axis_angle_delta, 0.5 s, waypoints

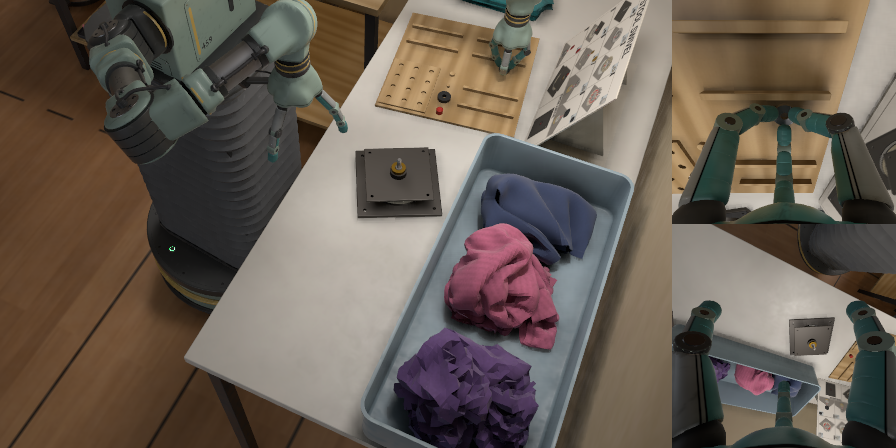R 443 -182 1117, 0 0 -100, 0 100 0, 142, tips 0 -82 147, 71 41 147, -71 41 147. L 612 478 805, 0 0 -100, 72 69 0, 15, tips 0 14 145, 14 -8 146, -14 -8 145. Base. Camera 987 -871 2110, -31 46 -83, 84 54 -2

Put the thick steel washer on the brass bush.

right position: 0.0 0.1 0.0
left position: 0.0 0.1 1.8; gripper: 0.0; thumb: 0.0 -0.8 -0.3; index: -1.0 0.5 -0.6; middle: 1.1 0.6 -0.5
base: 0.0 0.0 0.0
